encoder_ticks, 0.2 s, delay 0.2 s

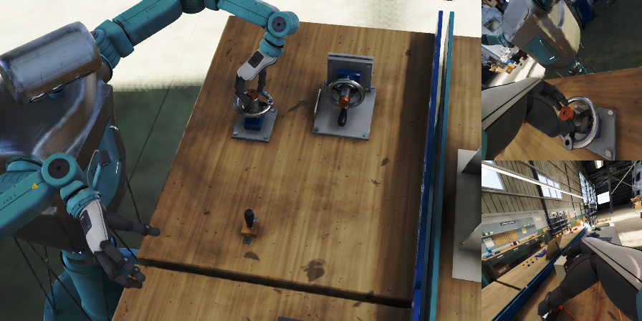R joints 23 113 24 132 60 -91 143, 452 -426 440, 87 -2 -49, 8 -98 18, 96, tips 15 -12 123, 21 106 124, 4 106 125. L joints 117 53 -115 76 137 -98 -112, 464 331 133, 0 1 -100, 67 74 0, 33, tips 15 -22 124, 24 -70 126, 6 -70 125. Torso joints 266. Base. Camera 852 -1076 1507, -20 63 -75, 97 22 -7
2309,3339,2324,3554,2733,1018,3671,96,15,-12,123,21,106,124,4,106,125,3381,2647,744,2908,3605,938,772,33,15,-22,124,24,-70,126,6,-70,125,266,0,0,2048

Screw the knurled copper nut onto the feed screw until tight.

2306,3339,2322,3555,2731,1019,3674,96,15,-12,123,21,106,124,4,106,125,3473,2861,703,3152,3521,1297,1340,34,15,-22,124,24,-71,126,7,-71,125,268,0,0,2048
